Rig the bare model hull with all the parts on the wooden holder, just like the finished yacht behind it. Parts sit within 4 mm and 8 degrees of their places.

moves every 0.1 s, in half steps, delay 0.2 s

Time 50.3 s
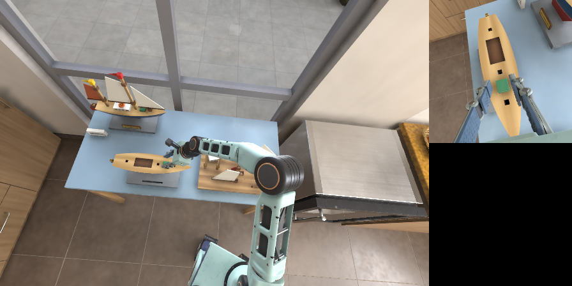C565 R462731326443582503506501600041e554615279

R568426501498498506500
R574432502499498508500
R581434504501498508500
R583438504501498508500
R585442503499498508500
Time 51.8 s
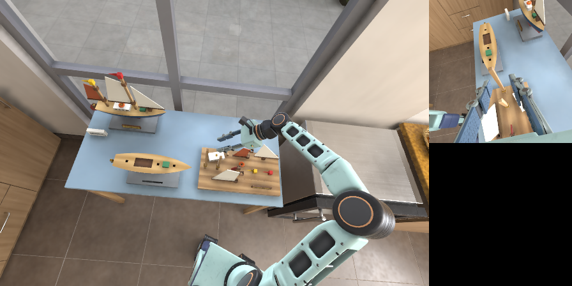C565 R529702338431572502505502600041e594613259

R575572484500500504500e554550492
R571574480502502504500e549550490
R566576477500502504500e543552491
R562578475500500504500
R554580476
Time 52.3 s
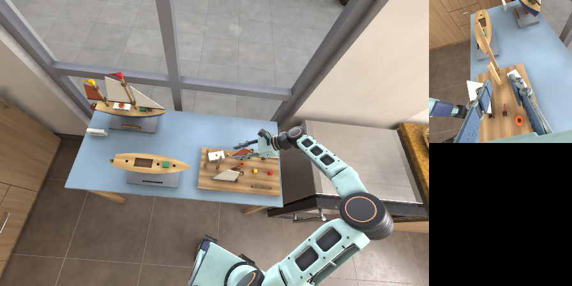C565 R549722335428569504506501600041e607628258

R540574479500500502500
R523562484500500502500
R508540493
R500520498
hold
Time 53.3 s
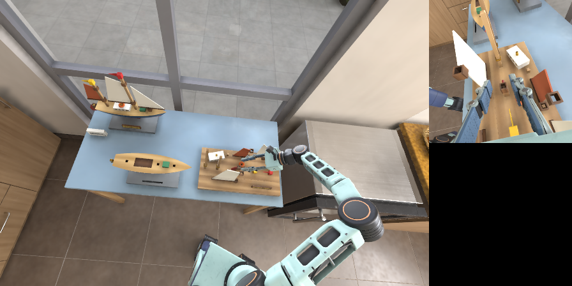C565 R560742329426567504506501600041e614640258

hold
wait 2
R492518501
R486536501500502500500
R484544503
R484542501
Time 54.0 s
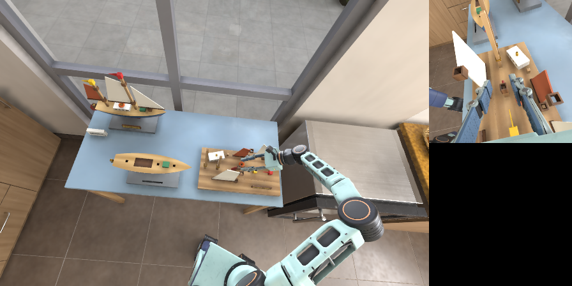C565 R559744329426567504506501600041e614642259

R488534501
R490526501e506524502
R496514500e506516500
Re502504500
hold
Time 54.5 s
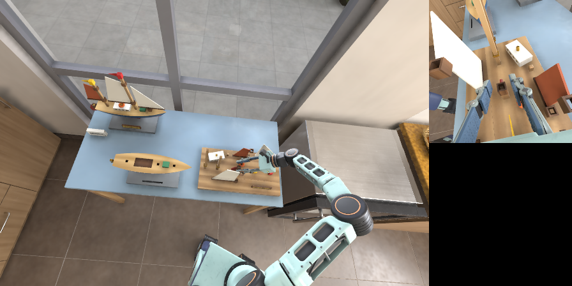C565 R555754330425567504506501600041e614649261

R498500500500500500460
hold
R500500500
hold
hold
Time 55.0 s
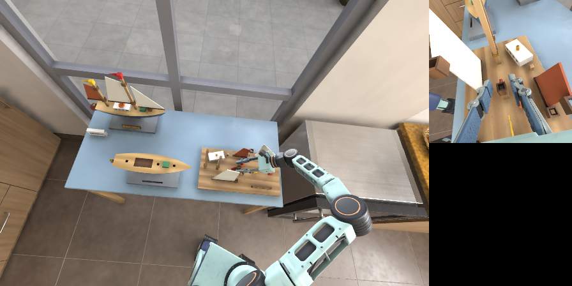C565 R555754330425567504506501600028e614649261

hold
hold
hold
R500480500
R498462500
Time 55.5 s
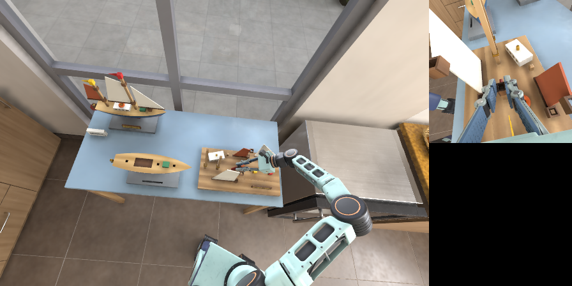C565 R555754330425567504506501600018e614649261

R496450500
R492450505
R481444518
R464440531
R449438542500502500500
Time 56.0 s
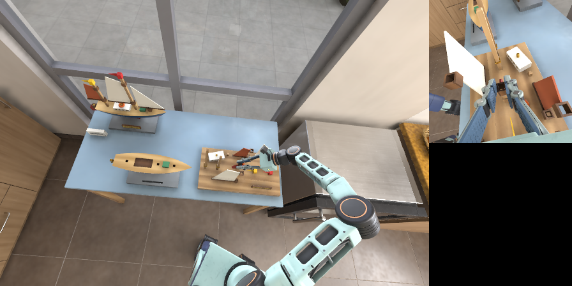C565 R554743331426567504507501600018e612639260

R439442547
R432444551500502500500
R426446552e458480529
R418448549502502500500e458482527
R413452543e454482528
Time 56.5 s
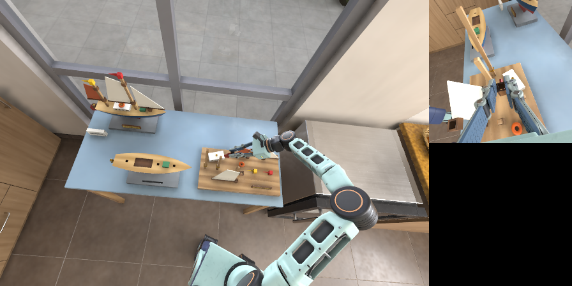C565 R538727343426567505508501600018e601631267

R408458535e452482528
R402464528e450484528
R395470518500500502500e452486526
R396476508e454488524
R394482500500498502500e454490522
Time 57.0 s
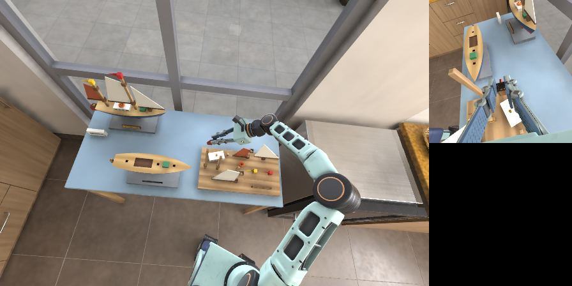C565 R513715352426567505508501600018e588627275

R393486494e453492520
R393490492500498502500e453496520
R391490490
R391492494502500502500
R393494496
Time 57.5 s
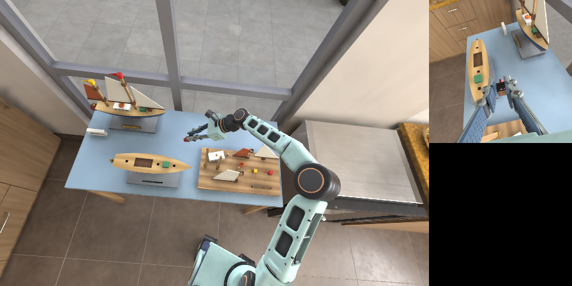C565 R484711351425566503506502600018e574625281

R391496494500500502500
R391500494500502502500
R391504492
R395506488500502502500
R395510486
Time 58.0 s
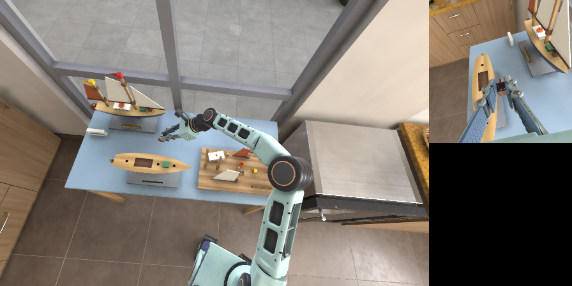C565 R454710349425566504506501600018e555625286

R394516482e435524515
R394522478502500502500e435524511
R398524474e430522507
R399526472e430524503
R401530472
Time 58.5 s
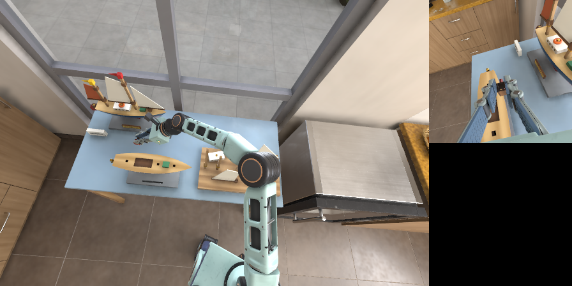C565 R425715343424565504506501600018e536631289

R399534470
R403538467500500502500
R413542471
R424546474
R448540482
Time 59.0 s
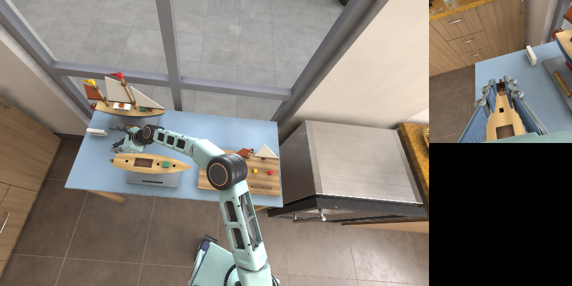C565 R398724335424565503506502600018e515641288

R473532488
R490518495
hold
hold
hold
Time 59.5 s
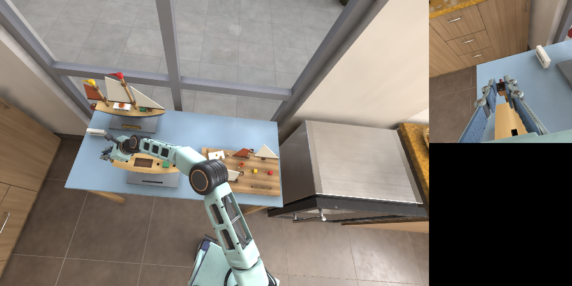C565 R388732331424564504506501600018e509647287

hold
R502518502
R502536502
R500546502
R500542502
R500532500502500500500
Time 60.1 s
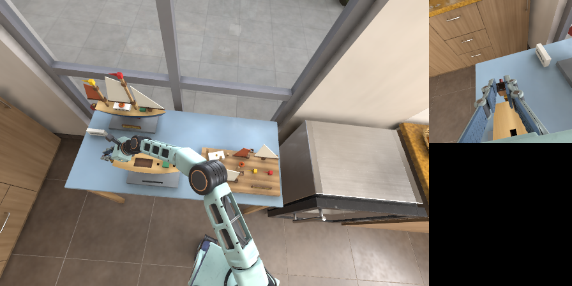C565 R388737331424564504506502600018e508652288

R500522500
R500520500
R502522500
R500528500
R500524502
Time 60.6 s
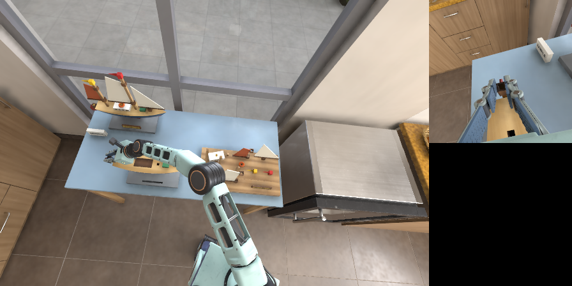C565 R388745331424564504506501600018e507657288

R500514500
hold
R502500500
hold
hold
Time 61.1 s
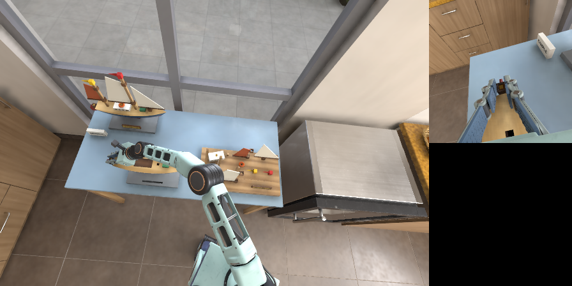C565 R388749331424564504506501600018e507660288

hold
R500500500500500500512
hold
hold
R500500500
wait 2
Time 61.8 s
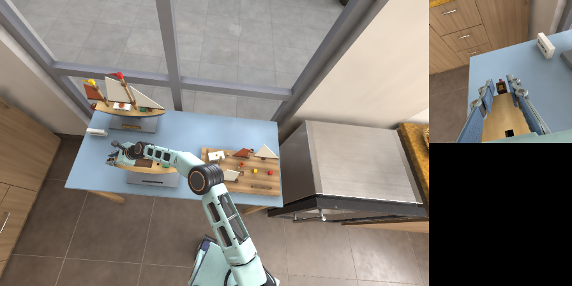C565 R388749331424564504506501600030e507660288

R508480499
R518458499
R524442500
R530438498
R548438498
R566442497
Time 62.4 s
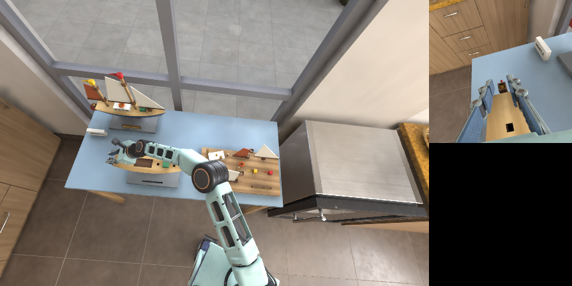C565 R392740331423564505507501600030e513649289

R582450496
R592458495498498500500e595456505
R598462494e598464502
R602466496e596464495
R602470494e591466489
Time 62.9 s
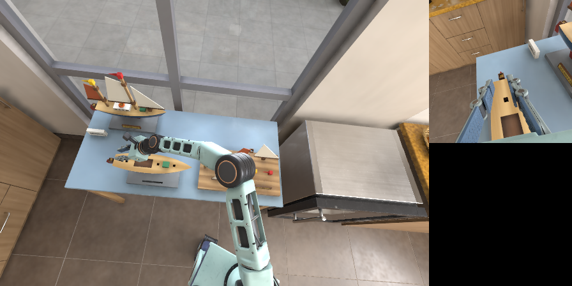C565 R413726330423564505507501600030e536634290

R602474494e589472485
R602476496e589474479
R602474496e584476473
R600472498e580476470
R600468500e575474464
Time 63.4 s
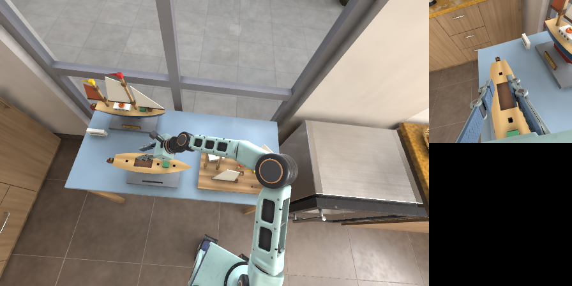C565 R441718329423564505507501600030e560625285

R598462500e569472459
R596456501498498502500e565472455
R594452503e557472453
R593450505e552472452
R595452505e548474450
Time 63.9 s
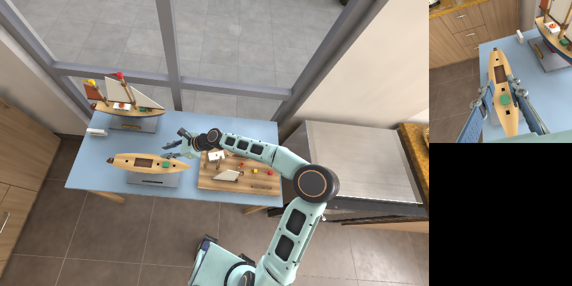C565 R468707329423563504506501600030e579617273

R595456505e544480452
R599462506e542484453
R601468504e541490457
R603482504e541498461
R605498504e540508469
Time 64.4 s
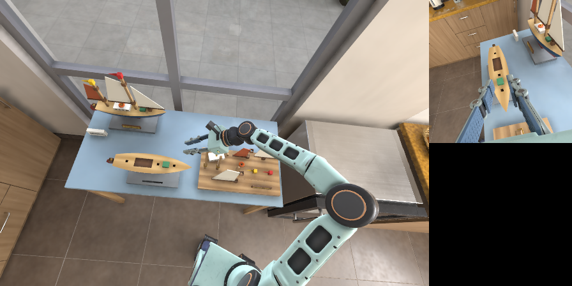C565 R494695331423563504506501600030e592612260

R600522502e542520477
R592542499e541528487
R584560497500500498500e540536493
R574574496
R556580498
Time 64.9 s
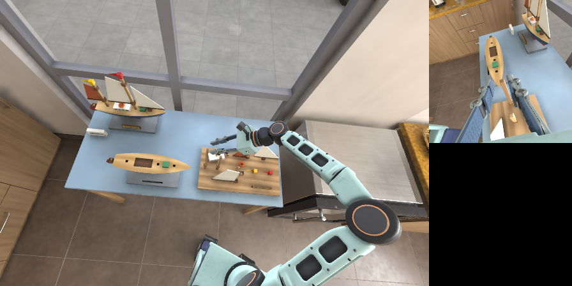C565 R521700331422563504506501600030e603618254

R538580499
R518564499
R502542500
R498522500
hold
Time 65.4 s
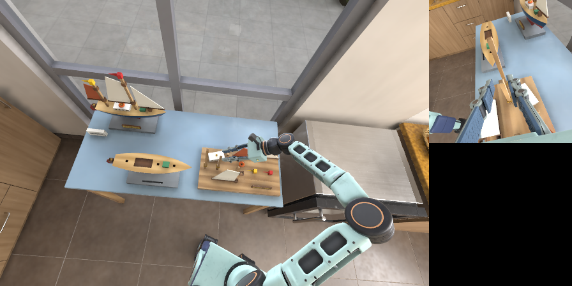C565 R532719331423563504506501600030e609628257

hold
hold
R494516500500502500500
R486534501
R484542501500502500500
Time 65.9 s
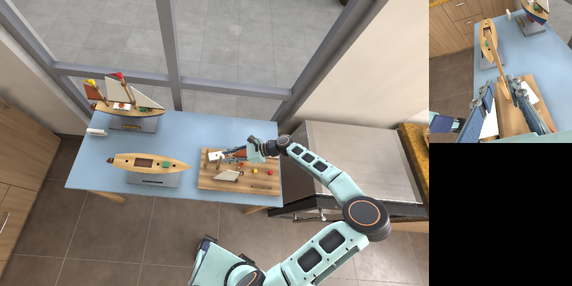C565 R532721331423564504506501600030e609629258

R484540501
R486532499e503522512
R490524501e503518508
R494512500e500508504
Re500502500
